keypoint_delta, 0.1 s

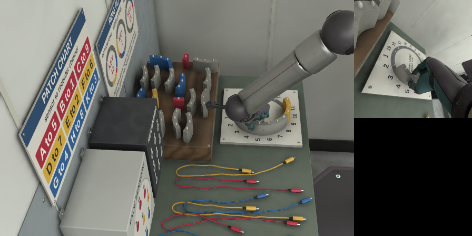R 170 1080 1021, 16 99 5, 39 -10 92, 4, tips 14 34 124, 15 61 126, 7 45 63, -10 42 56, -22 42 51. Base. Camera 1064, -5 71 70, 100 7 0

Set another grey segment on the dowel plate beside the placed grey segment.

R500501500498500495502499504t500496500i500504500m500500500r500499500l500500500 B500500500
